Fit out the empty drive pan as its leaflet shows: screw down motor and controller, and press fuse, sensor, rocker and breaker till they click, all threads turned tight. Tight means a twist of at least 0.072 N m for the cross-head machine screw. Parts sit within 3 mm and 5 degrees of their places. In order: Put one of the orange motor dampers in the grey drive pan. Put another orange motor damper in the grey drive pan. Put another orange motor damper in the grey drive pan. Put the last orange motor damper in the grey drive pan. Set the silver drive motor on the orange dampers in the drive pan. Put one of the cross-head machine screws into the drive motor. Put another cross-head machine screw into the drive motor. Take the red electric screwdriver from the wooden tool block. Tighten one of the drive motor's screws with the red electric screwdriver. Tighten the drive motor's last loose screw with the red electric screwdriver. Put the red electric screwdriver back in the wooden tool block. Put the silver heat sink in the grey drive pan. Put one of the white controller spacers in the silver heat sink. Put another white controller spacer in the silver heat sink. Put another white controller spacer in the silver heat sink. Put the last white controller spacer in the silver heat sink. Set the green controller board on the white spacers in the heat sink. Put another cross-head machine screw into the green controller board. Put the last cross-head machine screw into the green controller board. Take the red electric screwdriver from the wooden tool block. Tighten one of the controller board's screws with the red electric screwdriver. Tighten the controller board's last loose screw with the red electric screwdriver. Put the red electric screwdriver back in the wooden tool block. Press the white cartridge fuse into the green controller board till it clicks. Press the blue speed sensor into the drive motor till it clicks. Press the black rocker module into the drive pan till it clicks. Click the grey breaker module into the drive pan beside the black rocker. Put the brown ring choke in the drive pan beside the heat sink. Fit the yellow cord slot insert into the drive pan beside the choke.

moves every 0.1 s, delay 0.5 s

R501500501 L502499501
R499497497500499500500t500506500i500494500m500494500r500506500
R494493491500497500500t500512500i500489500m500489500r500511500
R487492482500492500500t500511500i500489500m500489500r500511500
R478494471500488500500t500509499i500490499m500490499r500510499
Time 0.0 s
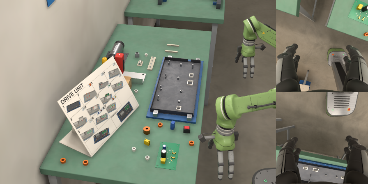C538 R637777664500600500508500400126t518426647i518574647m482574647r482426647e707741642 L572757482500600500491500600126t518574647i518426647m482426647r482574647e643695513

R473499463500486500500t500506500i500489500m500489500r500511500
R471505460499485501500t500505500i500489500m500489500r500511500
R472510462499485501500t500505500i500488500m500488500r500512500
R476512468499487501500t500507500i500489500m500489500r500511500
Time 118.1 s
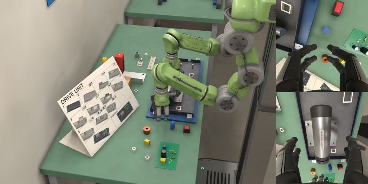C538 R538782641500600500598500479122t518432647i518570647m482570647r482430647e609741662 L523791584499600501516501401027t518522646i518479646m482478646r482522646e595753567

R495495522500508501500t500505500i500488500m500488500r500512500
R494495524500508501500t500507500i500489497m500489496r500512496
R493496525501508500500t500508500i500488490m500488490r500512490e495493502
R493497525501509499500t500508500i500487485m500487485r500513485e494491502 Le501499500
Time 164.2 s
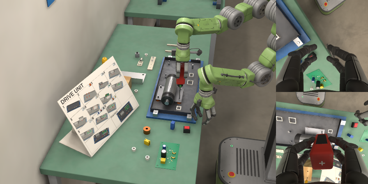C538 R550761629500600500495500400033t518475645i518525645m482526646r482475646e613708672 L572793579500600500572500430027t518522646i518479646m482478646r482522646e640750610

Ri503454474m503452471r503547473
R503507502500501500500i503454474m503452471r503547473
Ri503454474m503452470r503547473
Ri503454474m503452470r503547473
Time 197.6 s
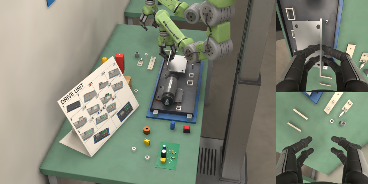C538 R514770771500600499410499456051t519466647i518533646m482533646r482467646e577731733 L540786706517598496404517520000t518505644i518491646m482491646r482505644e569740643

Lt500474485i500546457m500547458r500463474
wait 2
L496499496499500499500
L491500493499500498500
L488502492499500497500
L487503492499500497500
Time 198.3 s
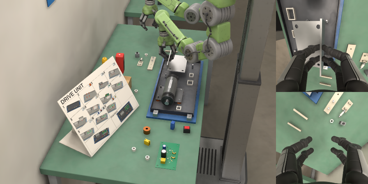C538 R514770771500600499410499456051t519466647i518533646m482533646r482467646e577731733 L540786706517598496404518520000t518505644i518491646m482492646r482505644e569740644

L491504494
L496505496
hold
hold
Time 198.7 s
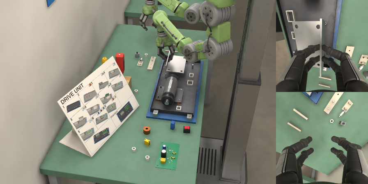C538 R514770771500600499410499456051t519466647i518533646m482533646r482467646e577731733 L536787703520598495404521520000t518505644i518491646m482492646r482505644e567739644

Li500547456m500547457r500463476
hold
L500499499
L500501499500500499500
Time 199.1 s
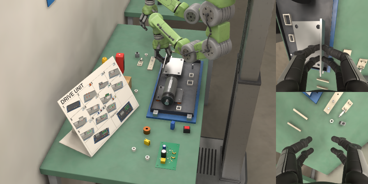C538 R514770771500600499410499456051t519466647i518533646m482533646r482467646e577731733 L534789702521598494404522520000t518505644i518491646m482492646r482505644e566740644

L500503499
L501504498
L501503499
L501503499
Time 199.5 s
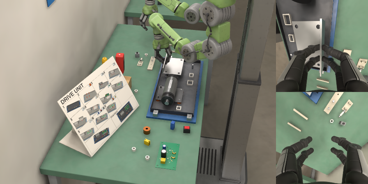C538 R514770771500600499410499456051t519466647i518533646m482533646r482467646e577731733 L534789702521598494404522520000t518505644i518491646m482492646r482505644e566740644

L501503499
L501503499
L501503499t500475485i500547455m500547456
L501504499
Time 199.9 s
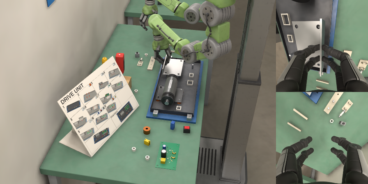C538 R514770771500600499410499456051t519466647i518533646m482533646r482467646e577731733 L534791702522597494404522520000t518505644i518491646m482492646r482505644e566740644

L500504499
L500503498
L501503498
L501504499
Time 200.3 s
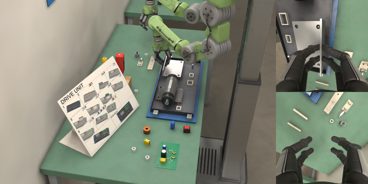C538 R514770771500600499410499456051t519466647i518533646m482533646r482467646e577731733 L534793702522597494404522519000t518505644i518491646m482492646r482505644e566742644

L501504499
L501503499
L501503499
L501503499
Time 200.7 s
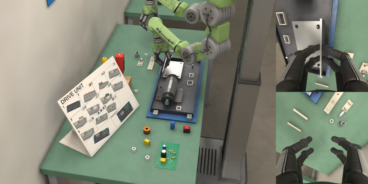C538 R514770771500600499410499456051t519466647i518533646m482533646r482467646e577731733 L533796702522597494404522519000t518505644i518491646m482492646r482505644e566743644

L501503499
Lt500475486i500547454m500547455r500464476
hold
L500500498
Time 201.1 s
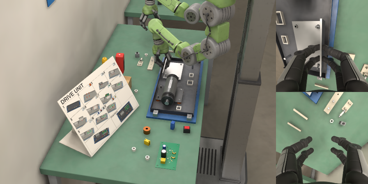C538 R514770771500600499410499456051t519466647i518533646m482533646r482467646e577731733 L534798702521597494404522520000t518505644i518491646m482492646r482505644e566743644

hold
L500501499t500481490i500540468m500540469r500472484
Lt500493497i500516492m500516492r500490496
Lt500501500i500499500m500499500r500500501
Lt500502500r500501500
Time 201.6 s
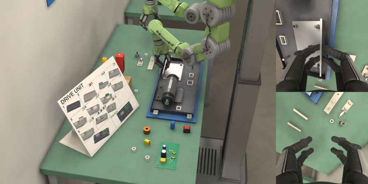C538 R514770771500600499410499456051t519466647i518533646m482533646r482467646e577731733 L534799702521598495404522520000t518505645i518491646m482492646r482505644e566744643

L501501498t500502500i500500499m500500499r500502500
L502501498t500503500i500500499m500500499r500504500
Lt500504501m500500499r500504501
Lt500504501i500500499r500504501
Lt500504501r500504502
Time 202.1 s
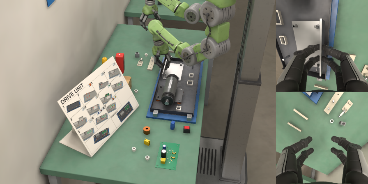C538 R514770771500600500410499456051t519466647i518533646m482533646r482467646e576731733 L533799702521598495404522520002t518506645i518488647m482488647r482505644e566744644

Lr500504502
Lt500504501r500505502
hold
hold
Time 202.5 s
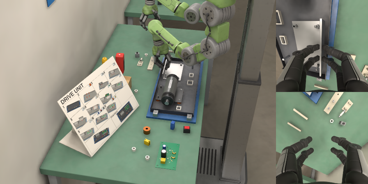C538 R514770771500600499410499456051t519466647i518533646m482533646r482467646e577731733 L534799702522597495404522520004t518508644i518488646m482488646r482507644e566744644

L500495499t500504502r500506502
L500488498t500508502i500496500m500496500r500510502
L498480494500499501500t500511502i500493501m500492500r500512502
L496476488500497501500t500507501i500493501r500507501
L490481474499492500500
L483488460499488500500
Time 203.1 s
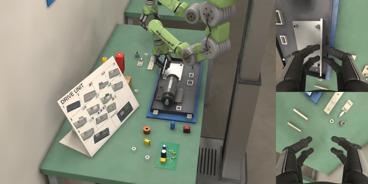C538 R514770771500600499410499456051t519466647i518533646m482533646r482467646e576731733 L534797702522597494405522520008t518511645i518487646m482488646r482511645e566744644

L479493453499486501500
L478496452499485501500
L478498452499484501500
L479499452499484502500
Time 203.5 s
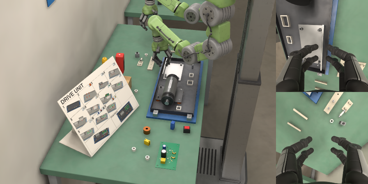C538 R514770771500600499410499456051t519466647i518533646m482533646r482467646e577731733 L530789694521598496403521511023t518520647i518481647m482481646r482519646e567740640

L480499452498485503500
L480498451498485503500
L480497451498484503500
L481497451498484503500
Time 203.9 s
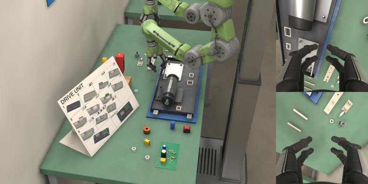C538 R514770771500600499410499456051t519466647i518533646m482533646r482467646e576731733 L521787676520598500402520491023t518520647i518480647m482480646r482519646e569740630

L482496451498483503500
L482495451497483504500
L482495451497483504500
L483495451497482504500
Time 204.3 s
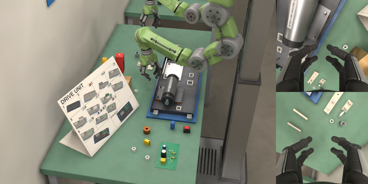C538 R514770771500600499410499456051t519466647i518533646m482533646r482467646e577731733 L512786656516599504406516469023t518520647i518480647m482480646r482519646e572740624

L484494451496482504500
L485494451496482504500
L488496455496483504500
L491496462497485504500
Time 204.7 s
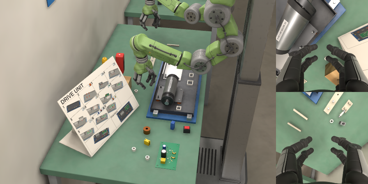C538 R514770771500600499410499456051t519466647i518533646m482533646r482467646e576731733 L504784635510599505417511446023t518520647i518480647m482480646r482519646e572740621

L495498473498489503500
L497498483498493502500
L499499492498496501500
L500499498499499501500
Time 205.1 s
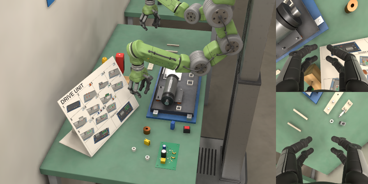C538 R514770771500600500410499456051t519466647i518533646m482533646r482467646e576731733 L497782614503600502434504425023t518520647i518480647m482480646r482519646e569741618

hold
hold
hold
hold
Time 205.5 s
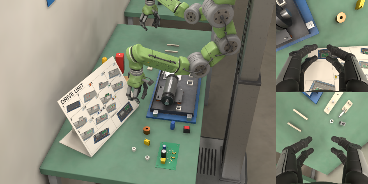C538 R514770771500600500410499456051t519466647i518533646m482533646r482467646e577731733 L495781606500600500443500418023t518520647i518480647m482480646r482519646e568742617

hold
L501500500
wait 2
L501499500 B499500500
B491496500
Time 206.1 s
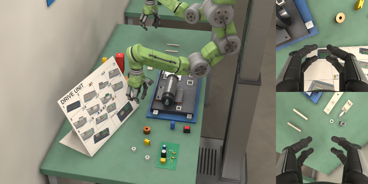C538 R514770771500600500410499456051t519466647i518533646m482533646r482467646e576731733 L495781606500600500443500418023t518520647i518480647m482480646r482519646e568742617

B478490501
B465484501
B458482501
B459482501
B467486501
B482492500
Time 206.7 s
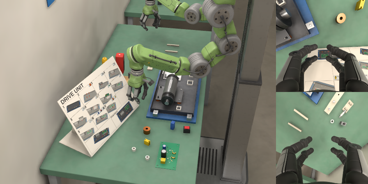C538 R518770772500600500410500456051t519466647i518533646m482533646r482467646e581731734 L500782607501600500443500418023t518520647i518480647m482480646r482519646e573742618

hold
hold
hold
hold
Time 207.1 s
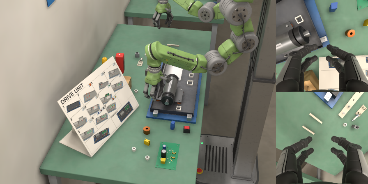C538 R540769776498600499410498456051t519466647i518533646m482533646r482467646e599731738 L522780611499600500443499418023t518520647i518480647m482480646r482519646e591742622

hold
hold
hold
hold
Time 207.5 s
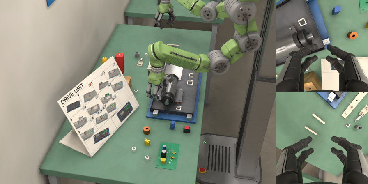C538 R535770776500600500410500456051t519466647i518533646m482533646r482467646e600731738 L517782611501600500443500418023t518520647i518480647m482480646r482519646e591742622

hold
R498500499 L498501498
L500496492
Re500501500 L500492484e496491497
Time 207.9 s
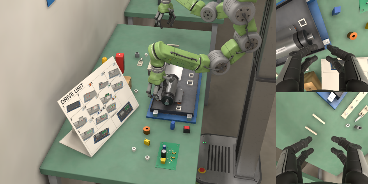C538 R538769776499600500410499456051t519466647i518533646m482533646r482467646e600731738 L520781611499600500443499418023t518520647i518480647m482480646r482519646e592742622

Re499502500 L497491472501499501500e491489493
L493492462
L490497454500499501500
L488502451500499502500
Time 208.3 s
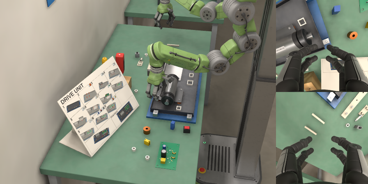C538 R537770776500600500410500456051t519466647i518533646m482533646r482467646e600731738 L518780609500600500443500418023t518520647i518480647m482480646r482519646e592742622

L489505450
L490507450500499501500
L491509450500498502500
L491510451
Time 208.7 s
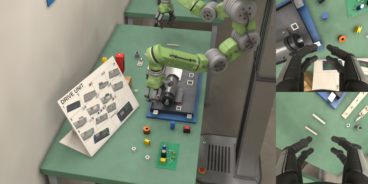C538 R538769776499600499410499456051t519466647i518533646m482533646r482467646e600732738 L516778594499600501444500417023t518520647i518480647m482480646r482519646e586738617

L491511451500499502500
L490513452500499502500
L490515452500499502500
L491517454
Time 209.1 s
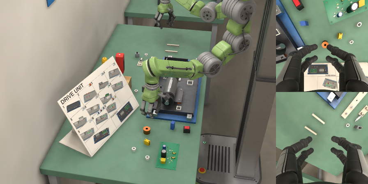C538 R537770776500600500410499456051t519466647i518533646m482533646r482467646e600732738 L511782572498600502446501416023t518520647i518480647m482480646r482519646e578737608

L492517460499498502500
L494516468
L496513479
L498508489
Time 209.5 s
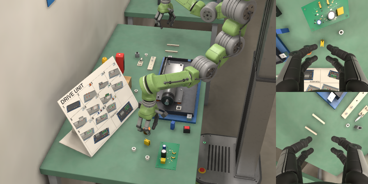C538 R537769776500600500410499456051t519466647i518533646m482533646r482467646e600732738 L506788551496600504447501415023t518520647i518480647m482480646r482519646e569733595

L500504496
L501501500500500501500
hold
hold
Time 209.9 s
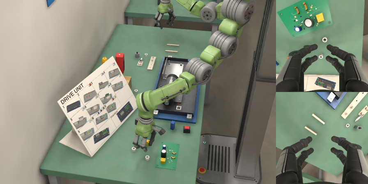C538 R537769776500600500410499456051t519466647i518533646m482533646r482467646e600732738 L503795536495600504448501415023t518520647i518480647m482480646r482520646e564729586

hold
hold
hold
L501498501
